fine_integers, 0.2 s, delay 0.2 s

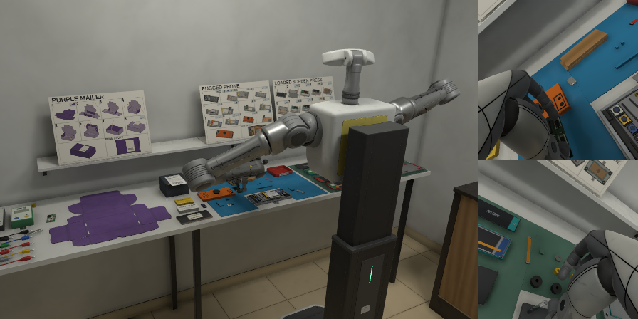R 459 -460 153, 0 0 -100, 97 -24 0, 17, tips 16 28 122, 18 74 123, 7 47 81, -10 43 72. L 445 261 72, 0 0 -100, -100 0 0, 21, tips 15 -25 122, 18 -76 124, 7 -48 70, -11 -46 62. Base. Camera -1137 1080 896, 83 -43 -35, -45 -89 2
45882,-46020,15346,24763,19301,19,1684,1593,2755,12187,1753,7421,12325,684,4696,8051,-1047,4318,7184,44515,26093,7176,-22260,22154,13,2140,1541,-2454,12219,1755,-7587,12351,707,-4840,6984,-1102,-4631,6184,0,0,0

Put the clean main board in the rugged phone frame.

45904,-46067,15310,24770,19309,20,1670,1581,2777,12179,1727,7364,12362,681,4726,8095,-1047,4320,7208,43116,16313,6612,-22271,22156,52,619,1525,-2873,12142,1775,-7137,12224,709,-4848,6985,-1100,-4549,6216,19,-16,-2
